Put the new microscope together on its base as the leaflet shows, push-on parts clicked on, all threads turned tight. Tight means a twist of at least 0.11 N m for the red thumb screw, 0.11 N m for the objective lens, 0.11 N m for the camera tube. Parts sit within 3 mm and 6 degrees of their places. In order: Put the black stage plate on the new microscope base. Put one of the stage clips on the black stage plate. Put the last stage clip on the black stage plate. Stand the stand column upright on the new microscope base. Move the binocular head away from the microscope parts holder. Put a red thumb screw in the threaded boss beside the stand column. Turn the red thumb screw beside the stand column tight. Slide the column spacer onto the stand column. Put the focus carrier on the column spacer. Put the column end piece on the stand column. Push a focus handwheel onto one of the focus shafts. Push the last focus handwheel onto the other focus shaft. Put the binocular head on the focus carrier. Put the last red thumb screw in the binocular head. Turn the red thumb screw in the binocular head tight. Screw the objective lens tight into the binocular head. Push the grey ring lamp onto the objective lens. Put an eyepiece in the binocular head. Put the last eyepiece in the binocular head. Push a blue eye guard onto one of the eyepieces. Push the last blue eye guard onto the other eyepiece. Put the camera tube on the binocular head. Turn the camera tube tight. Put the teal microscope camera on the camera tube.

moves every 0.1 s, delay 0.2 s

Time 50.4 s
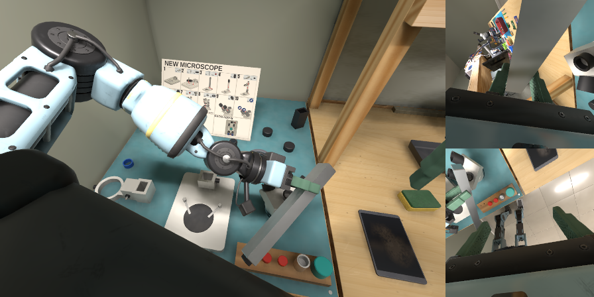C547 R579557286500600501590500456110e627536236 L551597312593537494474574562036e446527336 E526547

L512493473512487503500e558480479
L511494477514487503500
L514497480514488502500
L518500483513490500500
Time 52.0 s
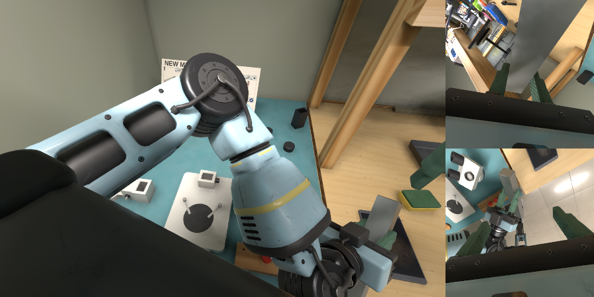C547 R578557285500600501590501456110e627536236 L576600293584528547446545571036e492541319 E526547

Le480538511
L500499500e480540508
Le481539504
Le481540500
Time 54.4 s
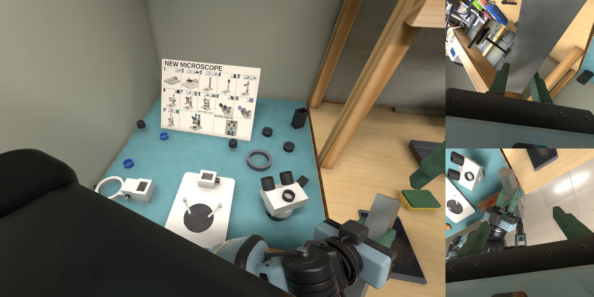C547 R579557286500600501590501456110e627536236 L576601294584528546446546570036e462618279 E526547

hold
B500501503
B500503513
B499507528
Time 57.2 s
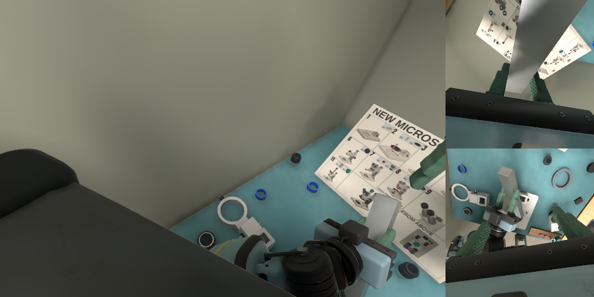C548 R578557285500600500590500456110e627536235 L576601293584528546446546570036e461618278 E526547

hold
hold
hold
hold
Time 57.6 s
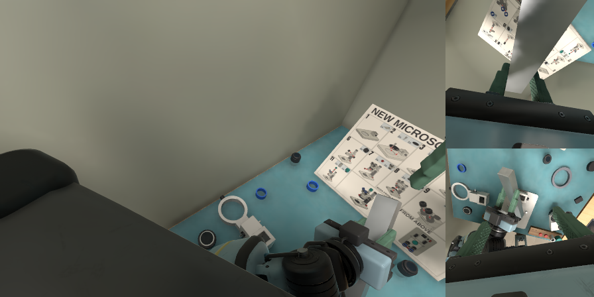C547 R578557286500600501590501456110e627536236 L576601293584528546446546570036e462618279 E526547

hold
hold
hold
E495500
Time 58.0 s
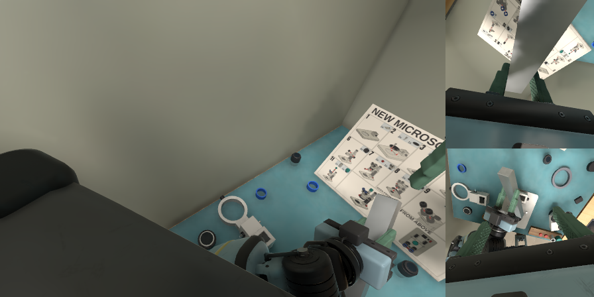C547 R579557286500600501590501456110e627536236 L576601294584528546446546570036e462618279 E526547

E475500
E444500
E410500
E383500
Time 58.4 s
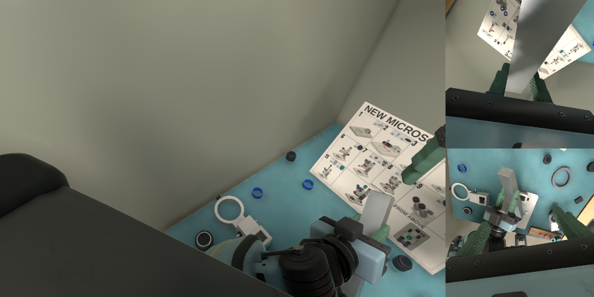C547 R573557293500600501593501464110e626536248 L571601300579528554440546565036e458618276 E521547

E368500
E370500
E388500
E419500
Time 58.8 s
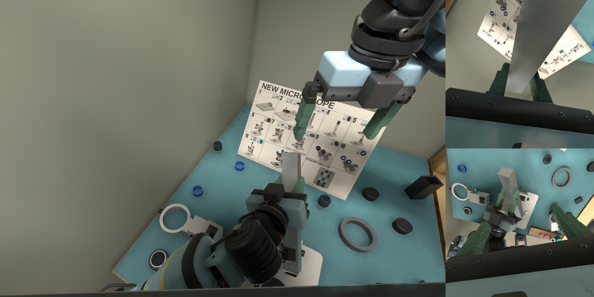C547 R533557322499600501599501516110e601536310 L526601328541528587415546526036e442618249 E490547

hold
hold
hold
hold
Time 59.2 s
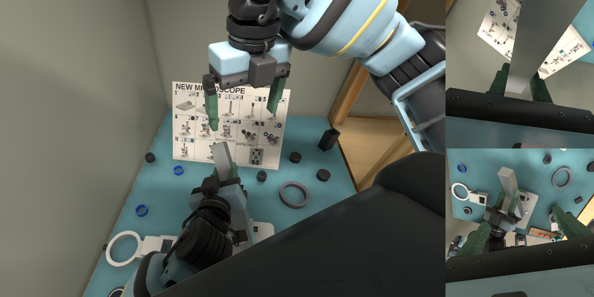C547 R507557328499600501590501543110e576536335 L500601332516528595411546502036e439618233 E474547

hold
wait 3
Le492496507
Le485493512
R500500501 L500499500e485492513
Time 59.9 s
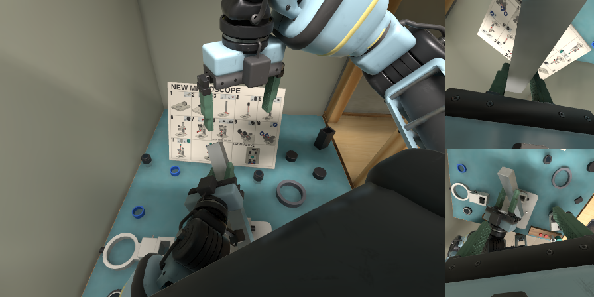C547 R506557329499600501590501543110e575536336 L499601332516528595411546501036e438618234 E474547

R502500509503502498500e503494499 L501497500498499495500e495496508
R505500519508504497500e505487498 L502494500497497489500
R507500527511506496500e509481496 L504491499496495485500
R510500530511507496500e510478494 L505491499495494483500
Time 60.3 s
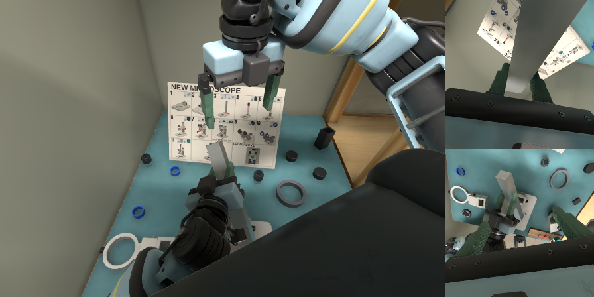C547 R508557333502600506591496540110e577534335 L499599332516529594415552498036e436616237 E474547

R515497534512507495500e513475492 L504490500495494483500
R519496539514507494500e515472490 L504492499495494483500
R525493542515508494500e517473488 L504492498495494483500e518502498
R530490542515509494500e518474487 L505492498495494482500e510498505
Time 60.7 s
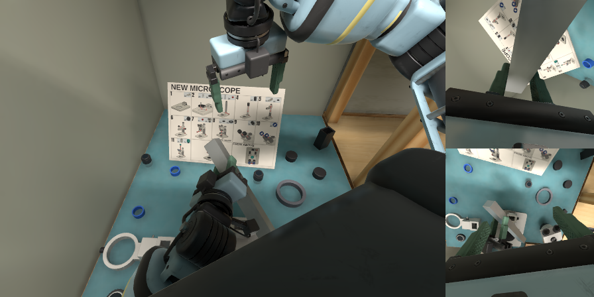C547 R514556348511597523594482528110e582523332 L501596332515532594431571486036e445618235 E474547

R532489539514508495500e517476486 L506492498494494482500e502495511
R532488536512507495500e516481486 L505492498494494483500e498493514
R527490527509506496500e512490491 L506493498494494483500e498492514
R519493518507504497500 L506494497494494483500e498492513
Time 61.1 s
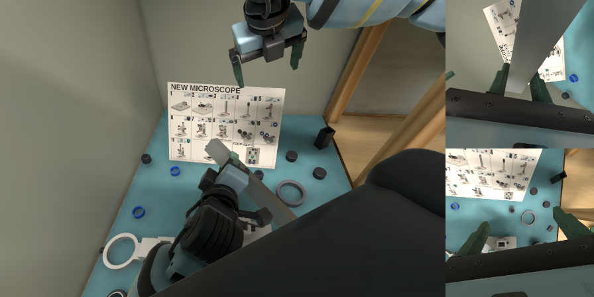C547 R528551365523589540595470512110e589513326 L503593331514536592454585474036e447616239 E474547

R510496510504502498500 L506494496493494483500e498492514
R503499503 L506495496493494484500e499492514
L506495495493493483500e499492513
L507496494492493483500e499491513
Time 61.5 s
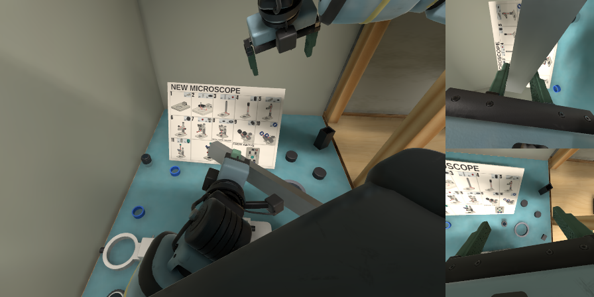C547 R533550370527585544594467506110e591512325 L506590329515541590478590462036e446612244 E474547

L508497494492494484500e500491513
L508497494492493484500e500491512
L508498493491493484500e500491512
L508498492491493484500e500491512
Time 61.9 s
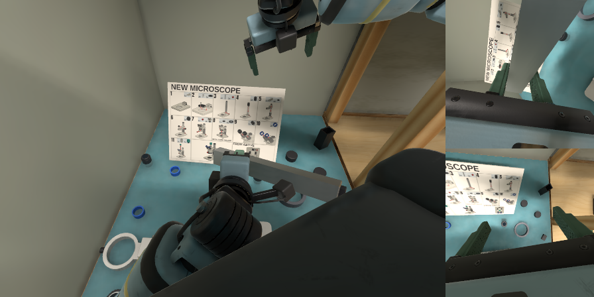C547 R533550370527585545594467506110e591512325 L509589327516548586505587451036e446609250 E474547

L508500492491493485500e500492510
L509499491491493485500e500491510
L508499491491493485500e499491509
L508501491491492484500e499493508
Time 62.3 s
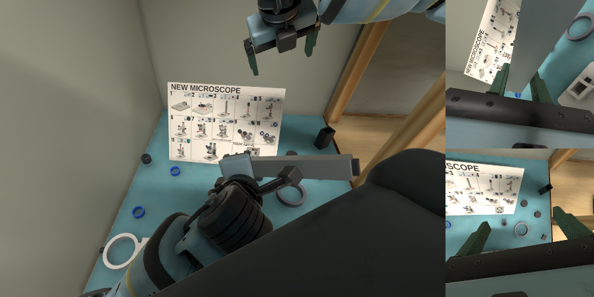C547 R533550370527585545594467506110e591512325 L513589323518556581532574441036e446605255 E474547

L507502491491492484500e498494508
L506502491492491485500e497494507
L504502492493490486500e498496504
L503503493494489486500e500499500
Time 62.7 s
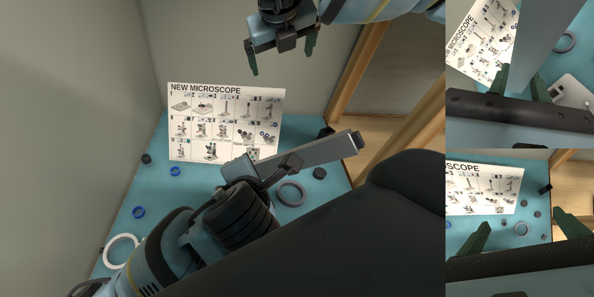C547 R533550370527585544594467506110e591512325 L516590320520562576552559438036e446602258 E474547

L501505493496489486500e498502498
L500505493498488486500e500507493
L497507494500487487500
L494508495502486488500
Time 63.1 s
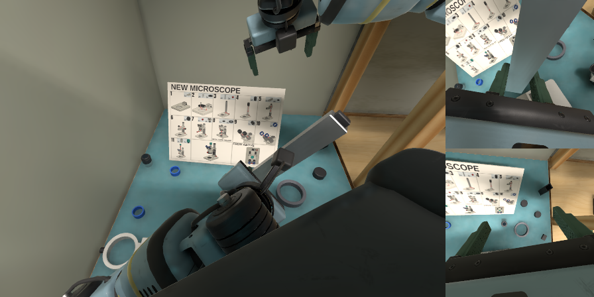C547 R533550370527585544594467506110e591512325 L516592317520563575573541446036e445603257 E474547

L492511496504486488500
L491513498505487488500
L492516499505488489500
L494519499505488489500
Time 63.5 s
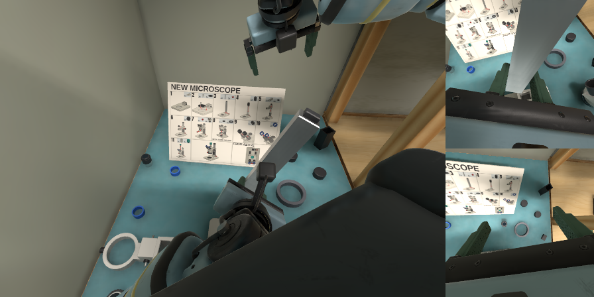C547 R533550370527585545594467506110e591512325 L513597315514556582589528465036e445610248 E474547

L496527499504489488500
L499533499504490486500
L501538499502490486500
L503539500500492488500
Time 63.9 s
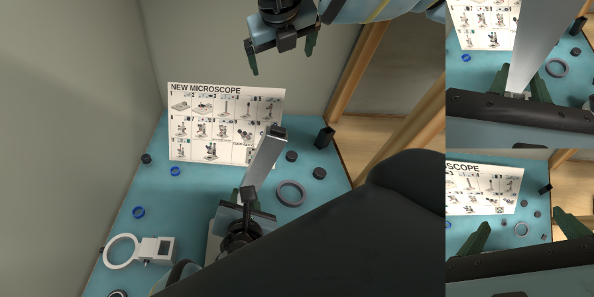C547 R533550370527585545594467506110e591512325 L511609315509548587598512483036e444617236 E474547

L504534500500495492500
L502524500
L500513500
L500504500500500500500
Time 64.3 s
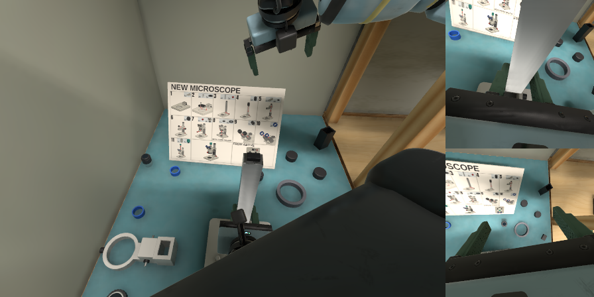C547 R533550370527585545594467506110e591512325 L513624315508547588600500491036e446620228 E474547

L500499499
hold
hold
L499504499500499500500
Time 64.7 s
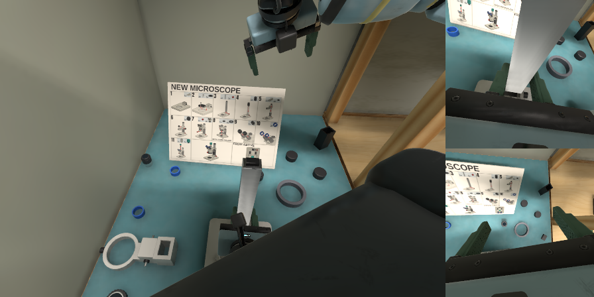C547 R533550370527585545594467506110e591512325 L513625315508547588600500491036e446621227 E474547

L498510499
L498512499500499499500
L499510499
L500507499
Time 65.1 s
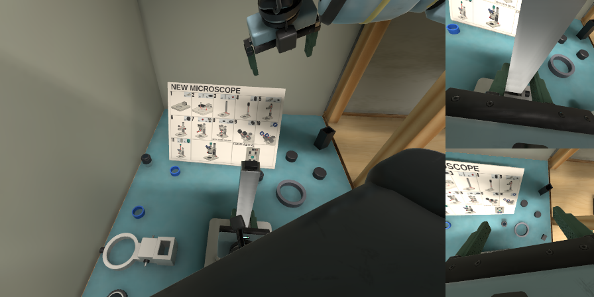C547 R533550370527585545594467506110e591512325 L512628314507547588600499493036e445621226 E474547

L500506501
hold
hold
L500504501501500500500
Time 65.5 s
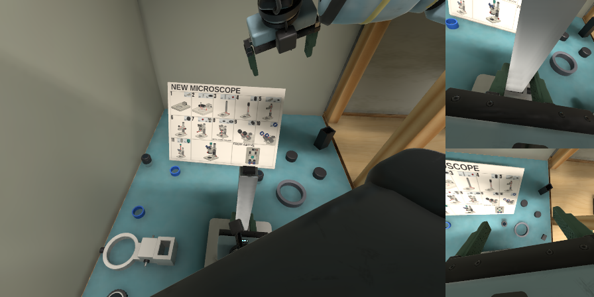C547 R533550370527585544594467506110e591512325 L512631314507548587600499493036e445621225 E474547

L500511500
L500514500e497500499
L500513500
L500510501
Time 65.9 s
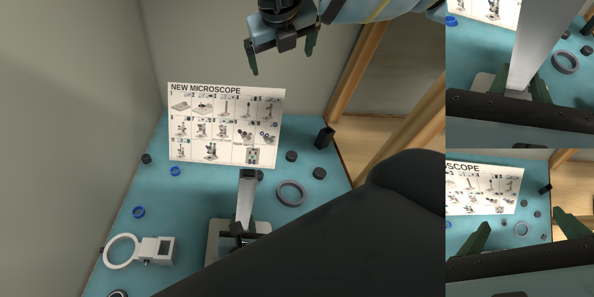C547 R533550370527585545594467506110e591512325 L512635314507548588600499493036e445622224 E474547

L500508501
hold
hold
hold
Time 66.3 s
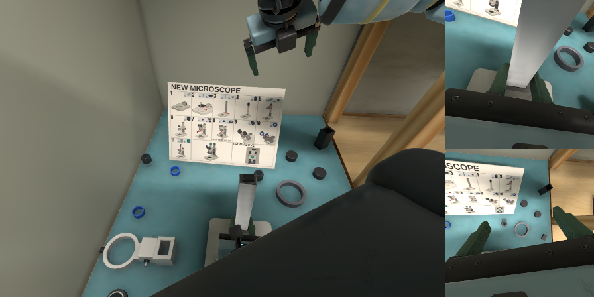C547 R533550370527585545594467506110e591512325 L512638314507548588600499492036e444622224 E474547

L500503501500500500510
hold
hold
L499500500
L499498496
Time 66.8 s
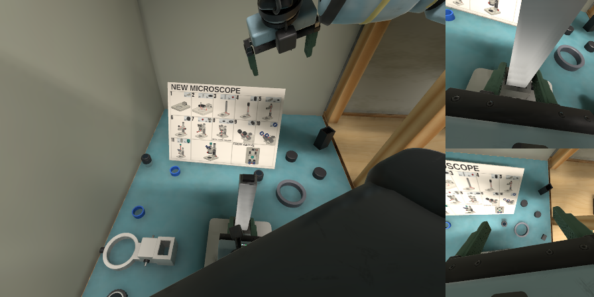C547 R533550370527585544594467506110e591512325 L512639314507548588600499492046e445622224 E474547

L499494489
L499490483
L499487479500499500500
L499488479
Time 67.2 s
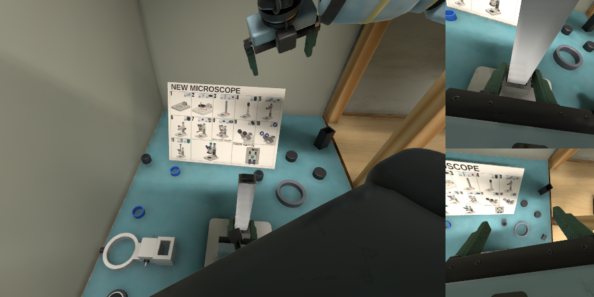C547 R533550370527585545594467506110e591512325 L512636310507548588600499492046e444623221 E474547

L499491484e496502493
L499494491
hold
L500500499
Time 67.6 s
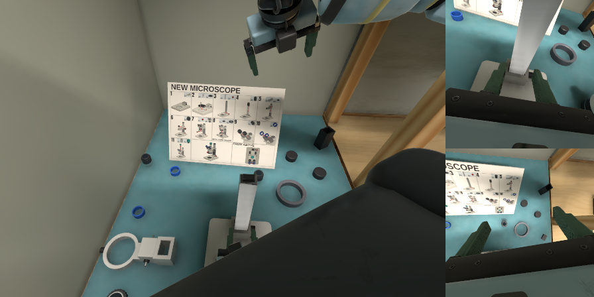C547 R533550370527585545594467506110e591512325 L511632303506548588600499493046e443623218 E474547

hold
hold
hold
hold
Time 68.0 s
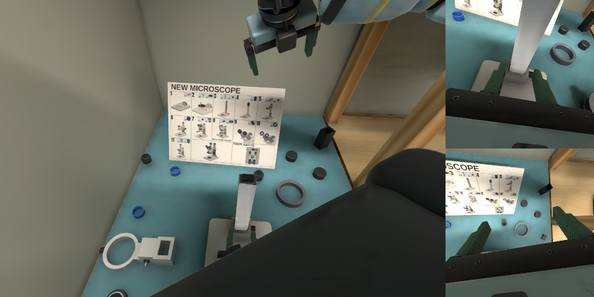C547 R533550370527585545594467506110e591512325 L511632303506548588600499493046e443623218 E474547

hold
B495502497
B485506491
B473512484
L501498496 B463517479
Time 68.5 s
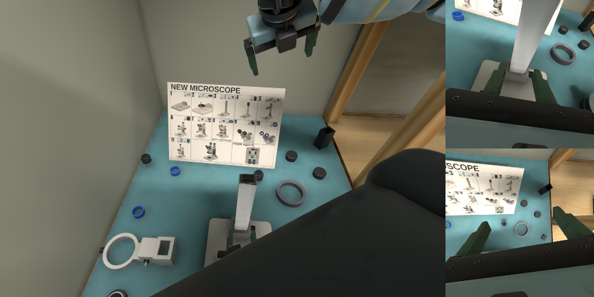C548 R533550370527585544594467506110e592512322 L511632302506548588600499493046e443623215 E474547

B455521474
B449524469
B444525466
B442526466
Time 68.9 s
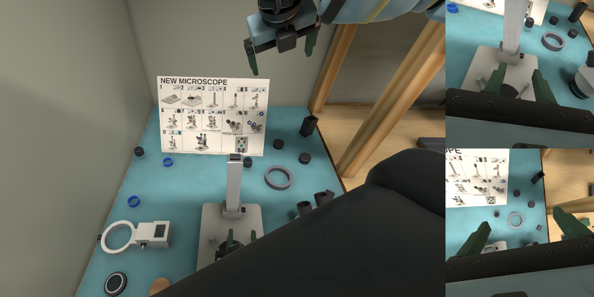C547 R533550370527585544594467506110e593512320 L511632303506548588600499493046e443623215 E474547

B442527466
B446526467
B450523470
B457520474
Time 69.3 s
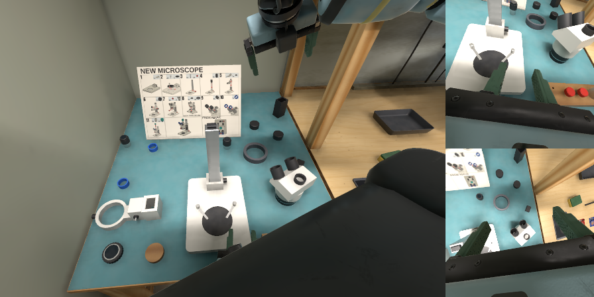C547 R533549370527585545594467506110e592512321 L511632303506548588600500493046e442623216 E474547

B466516479
B476511485
B487505492
hold
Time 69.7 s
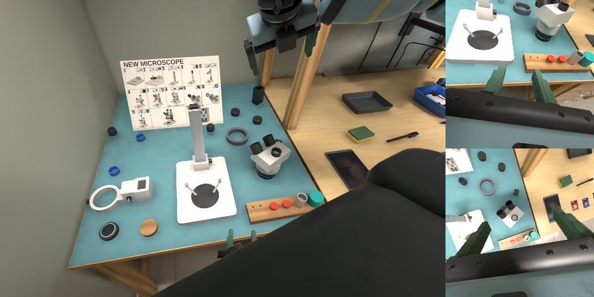C547 R533549370527585545594467506110e592513325 L511632303506547588600499493046e443624218 E474547

hold
hold
hold
hold
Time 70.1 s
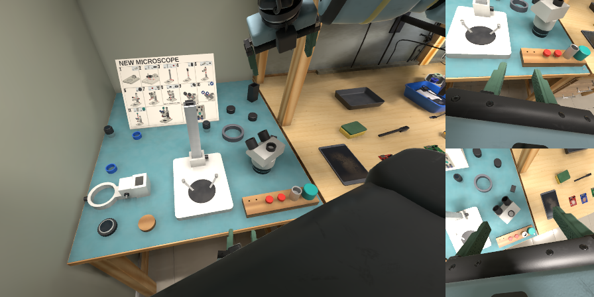C547 R533550370527585544594467506110e591512325 L511632303506548588600499493046e443623217 E474547

hold
hold
hold
hold
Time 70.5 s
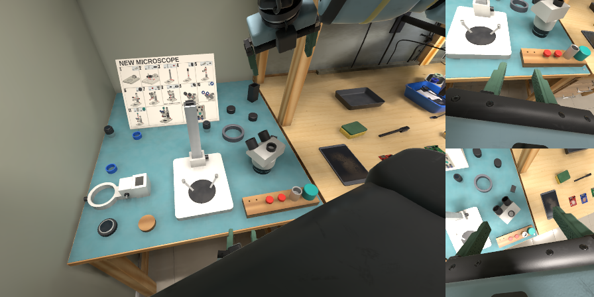C547 R533550370527585545594467506110e591512325 L511632303506548588600499493046e443623218 E474547

hold
R501511501499504503460
R503522501498508506460
R504527502498510508460
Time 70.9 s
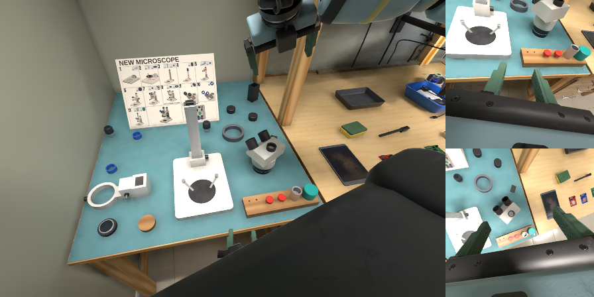C547 R533550370527585544594467505110e592513325 L511632303506548588600499493046e443623218 E474547

R503527502498510508460
R503527501497510508470
R503526501497510507500
R503526502497510507500
